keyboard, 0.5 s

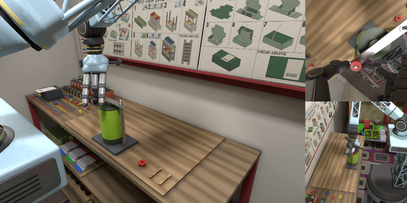R -230 283 778, 0 100 0, 5 0 -100, 31, tips 0 -28 158, 30 125 157, 0 26 160, -30 124 157. Base. Camera 1275, -1 38 93, 100 2 0

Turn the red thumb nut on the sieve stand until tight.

> e21 x10 thumb 0 3 0 middle 0 -7 -1
